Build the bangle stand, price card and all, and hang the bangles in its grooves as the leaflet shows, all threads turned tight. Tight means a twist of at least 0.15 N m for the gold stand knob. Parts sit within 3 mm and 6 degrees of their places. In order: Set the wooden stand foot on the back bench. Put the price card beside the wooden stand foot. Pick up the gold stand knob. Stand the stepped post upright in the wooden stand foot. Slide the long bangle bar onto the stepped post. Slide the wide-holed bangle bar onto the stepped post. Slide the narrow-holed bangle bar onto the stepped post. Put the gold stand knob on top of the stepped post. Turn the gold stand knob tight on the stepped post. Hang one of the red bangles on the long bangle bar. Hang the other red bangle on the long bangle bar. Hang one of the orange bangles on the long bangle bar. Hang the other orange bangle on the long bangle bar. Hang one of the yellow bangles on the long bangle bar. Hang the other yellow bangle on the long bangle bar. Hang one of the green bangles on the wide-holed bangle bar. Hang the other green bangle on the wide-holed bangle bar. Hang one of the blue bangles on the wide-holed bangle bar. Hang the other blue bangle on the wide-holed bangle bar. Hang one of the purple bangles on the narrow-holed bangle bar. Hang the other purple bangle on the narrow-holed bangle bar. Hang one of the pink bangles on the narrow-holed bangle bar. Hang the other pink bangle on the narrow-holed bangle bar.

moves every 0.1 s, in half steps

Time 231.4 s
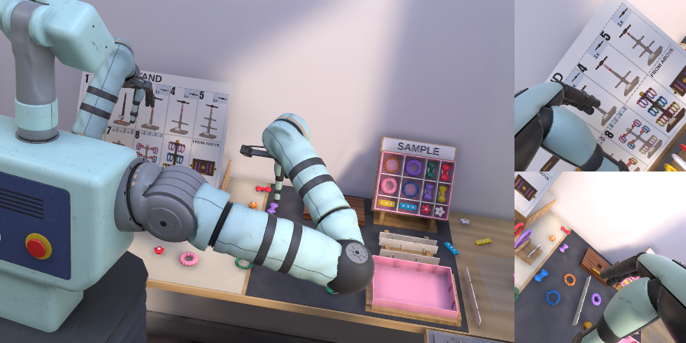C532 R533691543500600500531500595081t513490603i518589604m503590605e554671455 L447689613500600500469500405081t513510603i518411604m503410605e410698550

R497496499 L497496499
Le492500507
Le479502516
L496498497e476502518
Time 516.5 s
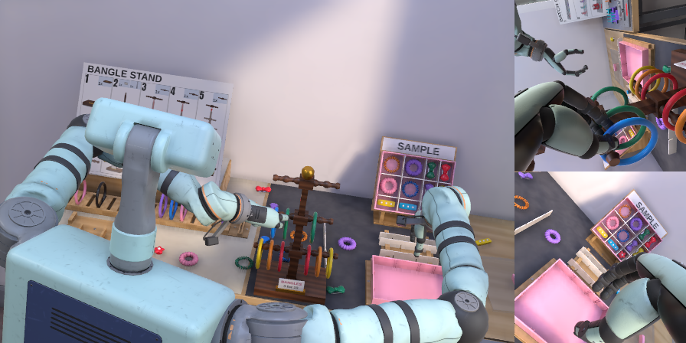C532 R610716530500600500515500599038t512514604i518565606m503565605e597677434 L530714542531559574405512530007t512470605i518451606m503451606e429668541

Lt500502500i500497500m500497500
Lt500503500i500497500m500496500
Li500498500m500498500
Lt500501499
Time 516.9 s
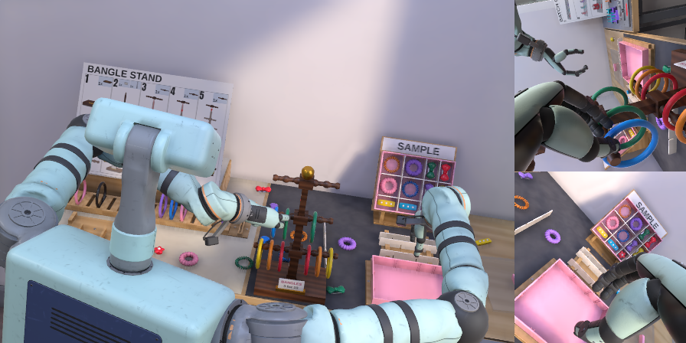C532 R610716530500600500515500599038t512514604i518565606m503565605e597677434 L530714542531559574405512530013t512473605i518448606m503448606e429668541

Lm501501499
hold
Li500501500
hold
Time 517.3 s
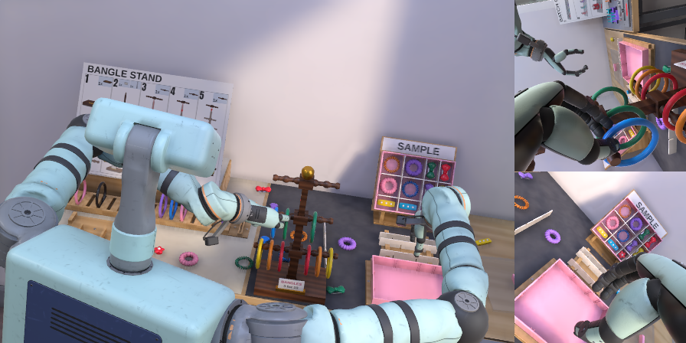C532 R610716530500600500515500599038t512514604i518565606m503565605e597677434 L530714542531559574405512530012t512473604i518448606m504449605e429668541

hold
hold
hold
L497496497
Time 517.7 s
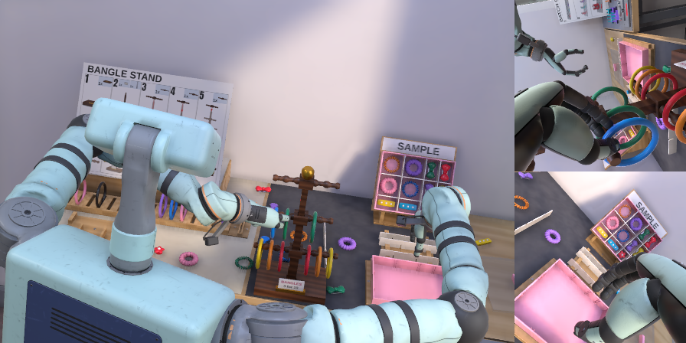C532 R610716530500600500515500599038t512514604i518565606m503565605e597677434 L530714541531559574405512530012t512473604i518449606m504449605e429668541

hold
hold
hold
hold
L494480477
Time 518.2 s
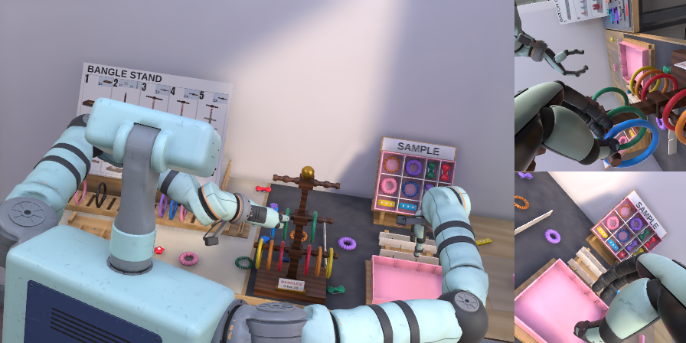C532 R610716530500600500515500599038t512514604i518565606m503565605e597677434 L530714541531559574405512530012t512473604i518449606m504449605e429668541

L487468462
L461486491499500502500
L433510529497498503500e435496505
L422524550497496503500e421504505
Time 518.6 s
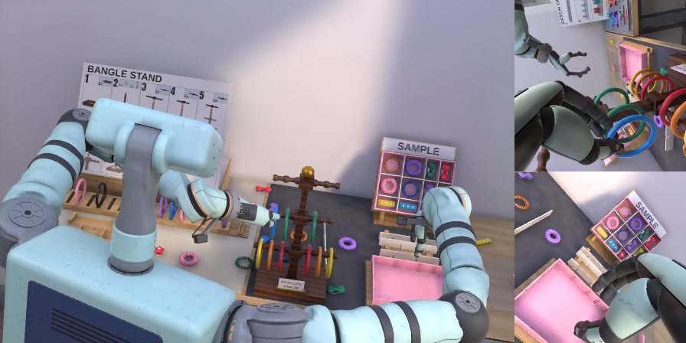C532 R610716530500600500515500599038t512514604i518565606m503565605e597677434 L522712540530560574405511530012t512473604i518449606m504449605e421665542

L422530558497496503500e419510499
L424530562497496503500e422508494
L426530559495496503500e428506491
L426532559495498503500e431506488
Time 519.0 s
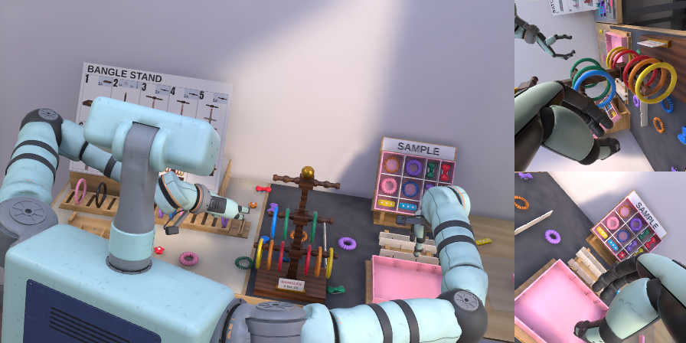C532 R610716530500600500515500599038t512514604i518565606m503565605e597677434 L506720553527563573404510527012t512473604i518449606m504449605e404667541

L425530564497498503500
L427528563497496503500
L427530563495496505500
L426530561495496505500
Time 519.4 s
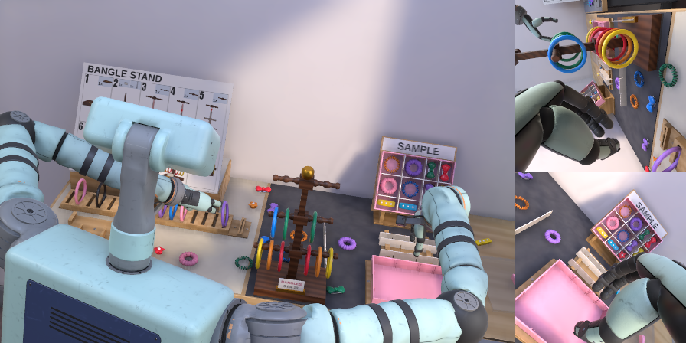C532 R610716530500600500515500599038t512514604i518565606m503565605e597677434 L490727568524566571403508525012t512473604i518449606m504449605e391668537

L426528561497496503500
L426530561497496503500
L428530561495496503500
L433532562495496503500
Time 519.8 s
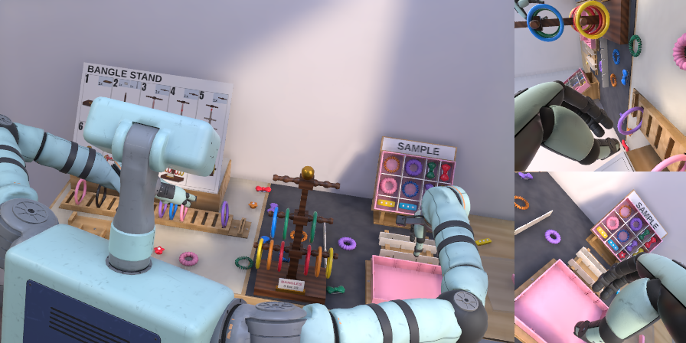C532 R610716530500600500515500599038t512514604i518565606m503565605e597677434 L474734582520569569403507522012t512473604i518449606m504449605e383669534

L439534560
L463538552499498502500
L487540540
L499524521
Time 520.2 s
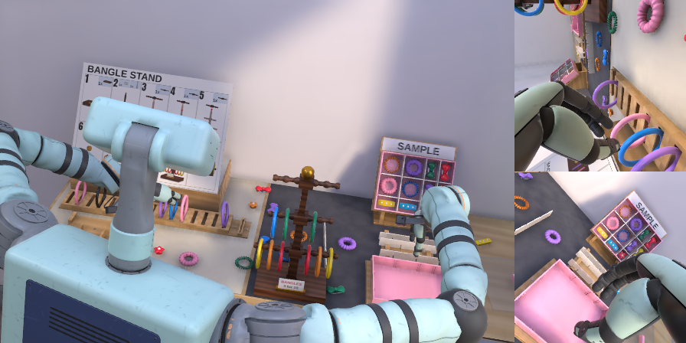C532 R609715530500600500515500599038t512514604i518565606m503565605e597677434 L466742593518571568402506521012t512473604i518449606m504449605e384673535

L501506506
hold
hold
hold
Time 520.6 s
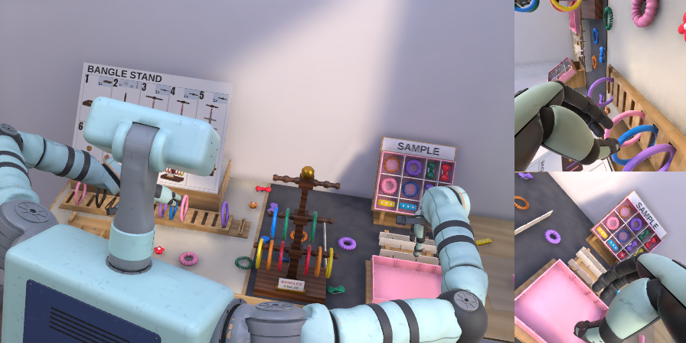C532 R609715530500600500515500599038t512514604i518565606m503565605e597677434 L466745595518571568402505520012t512473604i518449606m504449605e384675535

L500496498
L502506508
L508522523
L509524527
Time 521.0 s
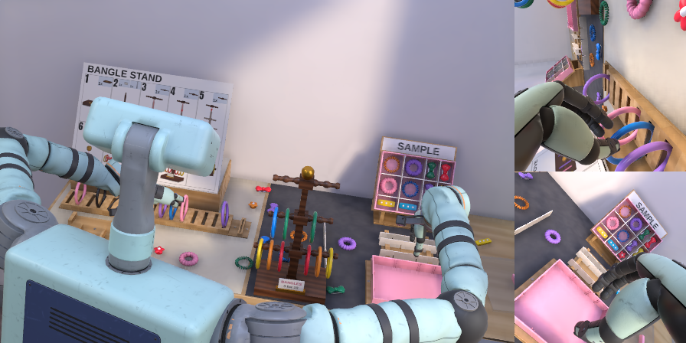C532 R610716530500600500515500599038t512514604i518565606m503565605e597677434 L467748599518571568402505520012t512473604i518449606m504449605e387677536

L506514515
L501502504
hold
hold
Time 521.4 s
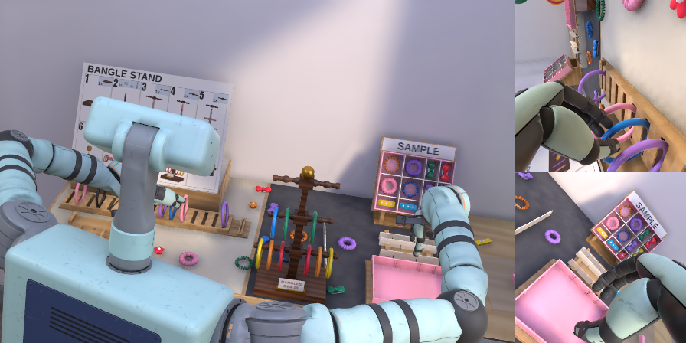C532 R609716530500600500515500599038t512514604i518565606m503565605e597677434 L467749600518571568402505520012t512473604i518449606m504449605e389679537

Lt500495500i500507499m500504500
hold
Lm500504500
Lt500501500i499500500m500505500
